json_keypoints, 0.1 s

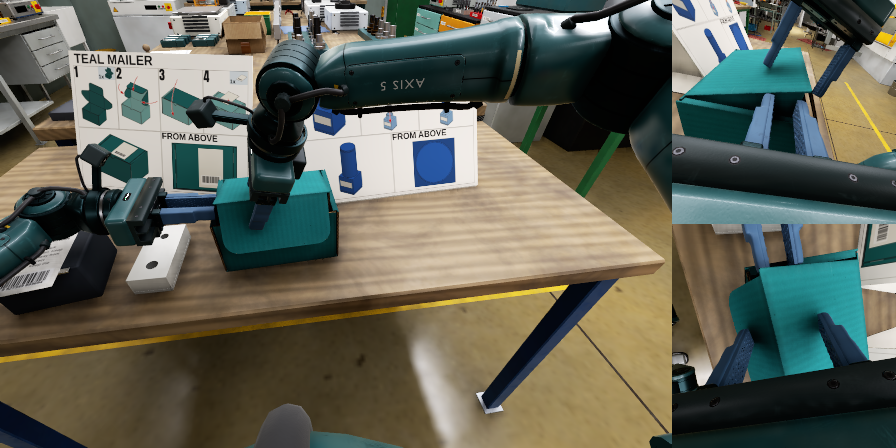R 505 57 131, 29 34 -89, 94 4 33, 70. L 515 133 119, 5 -99 -9, -100 -5 -1, 22. Base. Camera 113 -12 406, 75 -11 -65, -14 -99 0
{"right": {"points": [470.0, 16.4, 237.8, 462.9, 55.4, 116.0, 547.6, 59.3, 145.3]}, "left": {"points": [508.7, 252.2, 130.2, 494.3, 131.7, 119.1, 536.2, 134.0, 119.5]}, "base": [0.0, 0.0, 0.000]}

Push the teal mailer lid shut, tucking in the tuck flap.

{"right": {"points": [470.4, 16.5, 237.3, 463.7, 55.6, 115.5, 548.2, 59.4, 145.0]}, "left": {"points": [510.0, 251.4, 127.6, 495.5, 131.5, 111.2, 537.4, 133.8, 111.6]}, "base": [0.0, 0.1, 0.000]}
